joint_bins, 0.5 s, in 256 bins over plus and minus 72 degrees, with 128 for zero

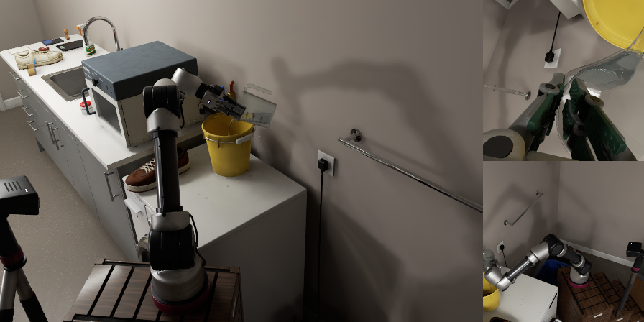R joints -12 33 84 -56 91 124, 881 -194 323, -9 -86 -49, 99 -12 3, 10. Camera -628 -450 1089, 83 14 -54, 13 -99 -5

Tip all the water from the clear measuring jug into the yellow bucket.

125 135 125 118 137 131 1
